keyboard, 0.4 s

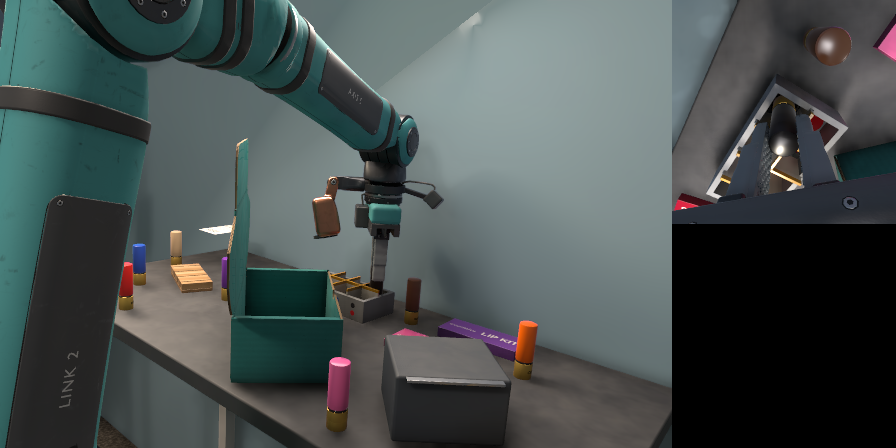R 85 255 895, -1 100 0, 4 0 -100, 21. Base. Camera 329, 1 19 98, 100 -6 0

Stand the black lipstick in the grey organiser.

> r1 z11
